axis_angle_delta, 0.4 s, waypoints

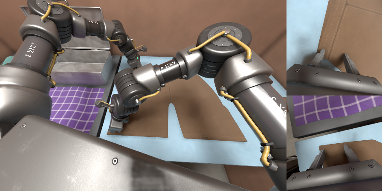R 248 209 867, -10 38 -92, 97 25 0, 60. L 640 196 868, 11 -40 -91, -97 -25 -1, 60. Base. Head 17 54. Camera 119 21 1350, 56 17 -81, 30 -96 0

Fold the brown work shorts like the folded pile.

right position: 0.0 0.0 -0.3; gripper: 5.4
left position: 0.0 0.0 -0.3; rotation: -0.42 0.91 -0.02 0.4; gripper: 5.4
base: 0.0 0.0 0.0
head: 0.1 0.0
